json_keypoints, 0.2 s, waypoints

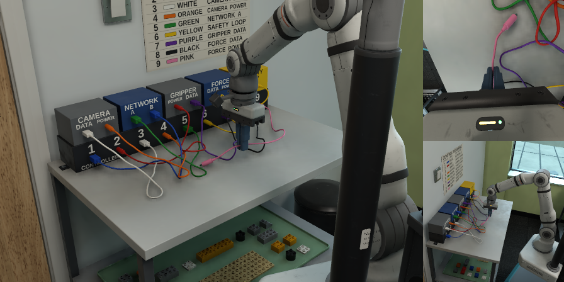R 514 96 47, -1 1 -100, 91 42 0, 3. Camera -541 491 574, 87 -26 -42, -29 -96 -2
{"arm": {"points": [514.4, 95.2, 167.0, 503.3, 91.2, 47.0, 523.8, 100.6, 46.9]}}

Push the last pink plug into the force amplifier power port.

{"arm": {"points": [510.4, 90.2, 164.8, 500.3, 86.7, 44.8, 518.8, 94.9, 44.7]}}
